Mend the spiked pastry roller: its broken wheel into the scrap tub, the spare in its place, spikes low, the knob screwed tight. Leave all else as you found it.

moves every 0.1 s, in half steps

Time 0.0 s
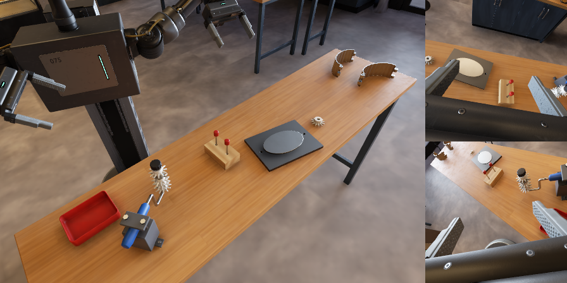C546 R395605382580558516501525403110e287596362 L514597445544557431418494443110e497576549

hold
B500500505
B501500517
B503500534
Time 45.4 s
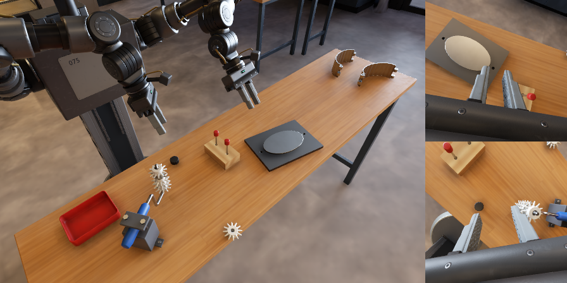C546 R456635390532594488509485402047e379556372 L527640420545578457431500428022e514573506

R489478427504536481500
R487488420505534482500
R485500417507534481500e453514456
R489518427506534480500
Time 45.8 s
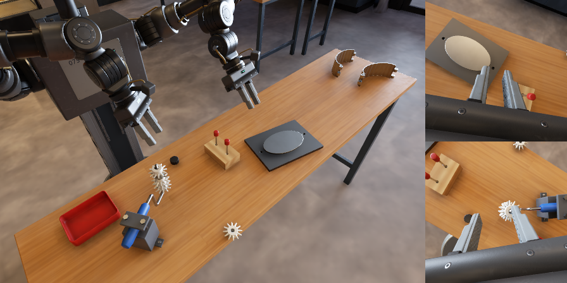C546 R454632375540590483484489402047e370558364 L527640420545578457431500428022e514573506

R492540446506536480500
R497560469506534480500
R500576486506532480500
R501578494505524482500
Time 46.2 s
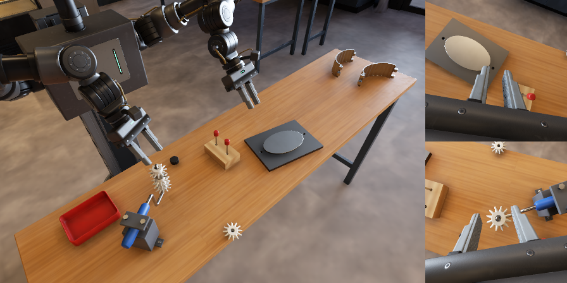C546 R453642367548585476460497408047e368566356 L527640420545578457431500428022e514573506

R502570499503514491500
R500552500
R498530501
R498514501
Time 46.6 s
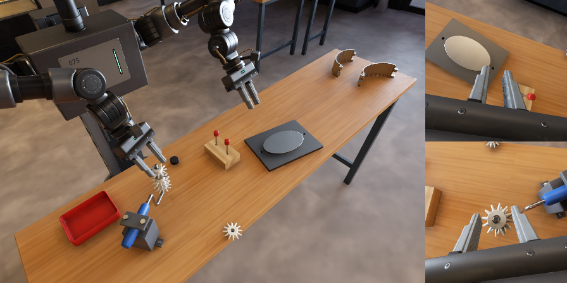C546 R453653367550583475454500411047e371573353 L527640420545578457431500428022e514573506

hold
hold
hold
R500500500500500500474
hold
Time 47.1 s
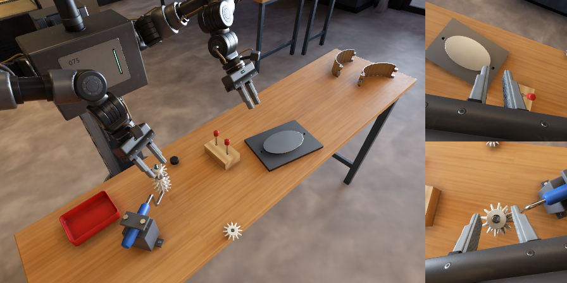C546 R453654367550583475455500411045e371574353 L527640420545578457431500428022e514573506

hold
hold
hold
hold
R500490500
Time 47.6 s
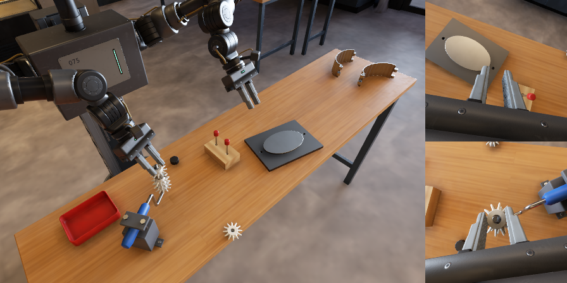C546 R453654367550583475455500411029e371574353 L527640420545578457431500428022e514573506

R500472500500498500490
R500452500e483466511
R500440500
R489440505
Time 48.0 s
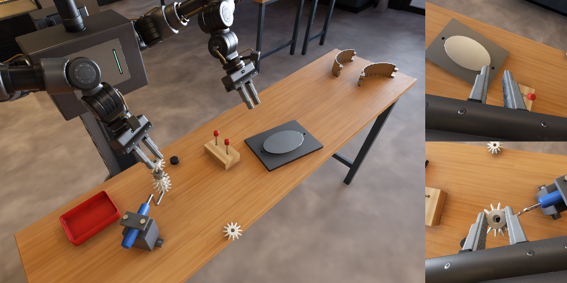C546 R453645367550583475455500411029e369568355 L527640420545578457431500428022e514573506

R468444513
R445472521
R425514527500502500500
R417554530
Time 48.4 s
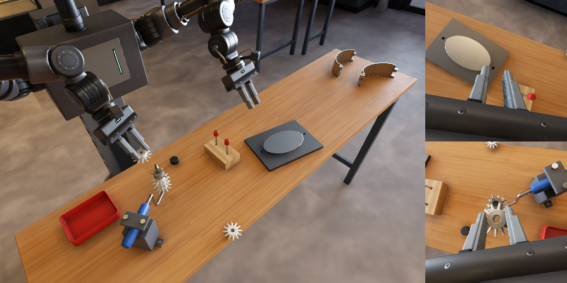C546 R441642371550583474455500411029e362563355 L527640420545578457431500428022e514573506

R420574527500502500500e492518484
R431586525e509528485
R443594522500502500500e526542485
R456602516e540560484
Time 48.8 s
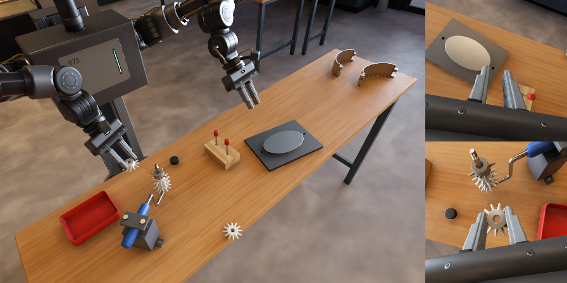C546 R428659376550582474454500411029e363569352 L527640420545578457431500428022e514573506

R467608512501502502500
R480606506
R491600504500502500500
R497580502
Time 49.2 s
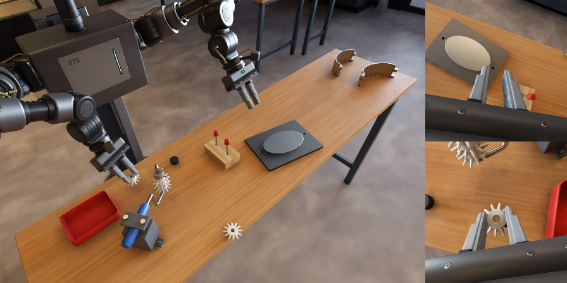C546 R425680377550583474453500412029e371585348 L527640420545578457431500428022e514573506

R498550501
R500526500
R500512500
R500508500
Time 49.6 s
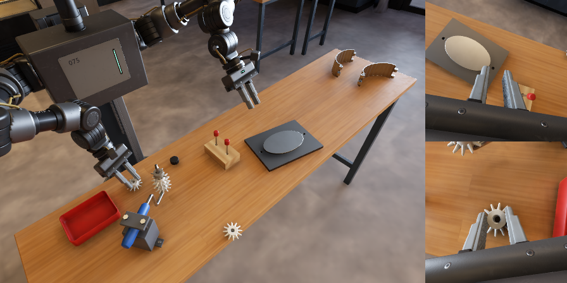C546 R425685377550583473453500412029e374593347 L527640420545578457431500428022e514573506

hold
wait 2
R500500500500500500518
hold
hold
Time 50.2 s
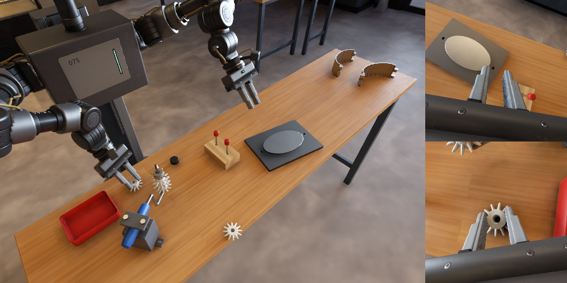C546 R425685377550583473453500412036e374593347 L527640420545578457431500428022e514573506

hold
hold
hold
R498490501
R498476501
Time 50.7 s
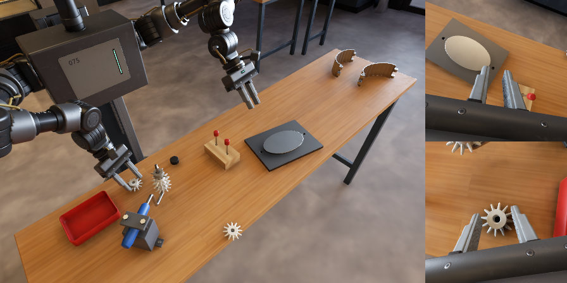C546 R425685377550583473453500412047e374593347 L527640420545578457431500428022e514573506

R504452500
R509426496e477428512
R525410491500498500500e466418514
R542406485
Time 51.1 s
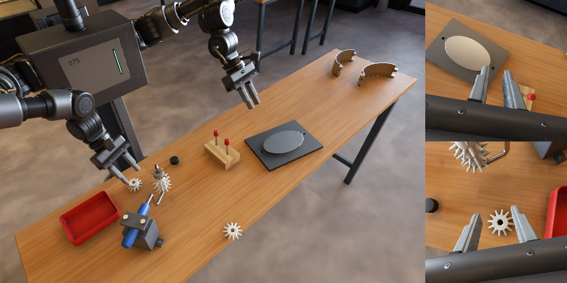C546 R427672376550583473453500412047e370581349 L527640420545578457431500428022e514573506

R558412479
R568416473500498500500
R573420472
R573422472500498500500
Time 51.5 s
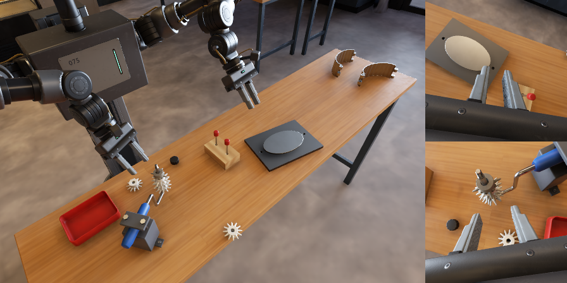C546 R439656372550583474454500411047e365572351 L527640420545578457431500428022e514573506

R572436475500498500500
R564462478e520490516
R549498483500498500500e524506508
R524534489e521524496
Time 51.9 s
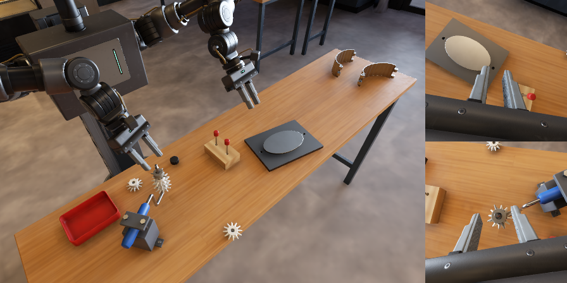C546 R452647367550583475455500411047e369570354 L527640420545578457431500428022e514573506

R508554497e517534489
R499556498
R497542499
R498526501
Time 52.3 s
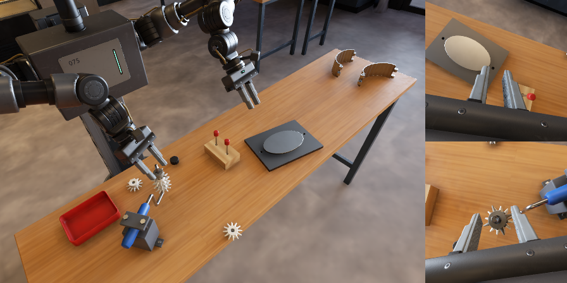C546 R453657367550583475456500410047e372576352 L527640420545578457431500428022e514573506

hold
R498504501
hold
hold
R500500500
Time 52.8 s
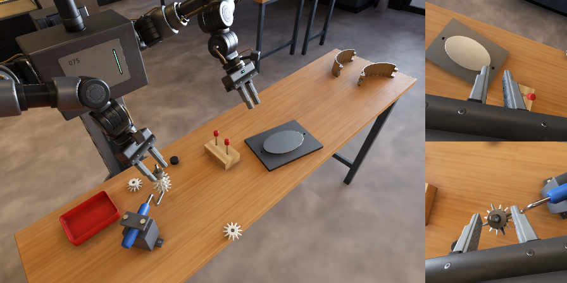C546 R453659367550583475456500410047e372577352 L527640420545578457431500428022e514573506

R500500500500500500474
hold
hold
hold
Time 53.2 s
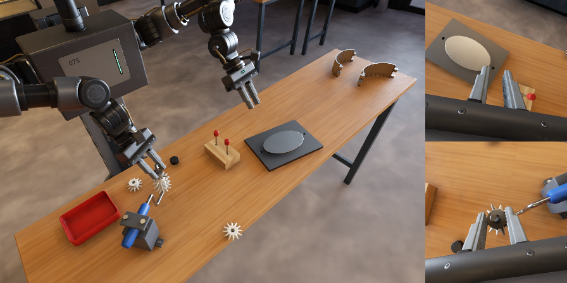C546 R453659367550583475456500410029e372577352 L527640420545578457431500428022e514573506

hold
hold
L498500497500500500540
L494504475500504500540
L487508447500506500540
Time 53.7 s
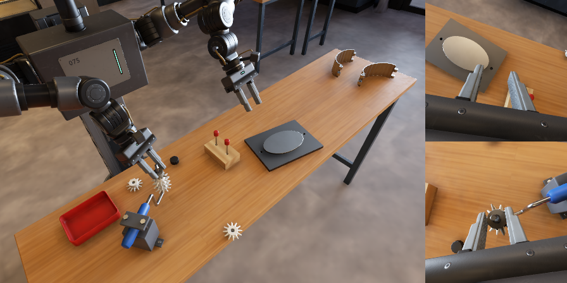C546 R453659367550583475455500410029e372577352 L527641417545578456430500429047e514573504

L478512414500510500535
L472514394500514500500
L470516384500516500500
R500494500 L470516384500514500500e473508403
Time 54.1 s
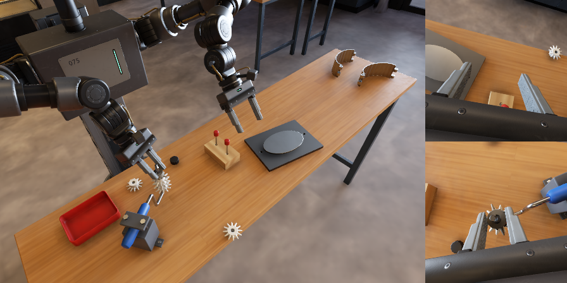C546 R453659367550583475455500410029e372577352 L522644396540579453424500435075e512575488

R501472502 L470516384500514500500e469510403
R500444500 L470516384500516500500e464514407
R500422500 L470516384500516500500
R494416499499502498500 L469516385500516500500
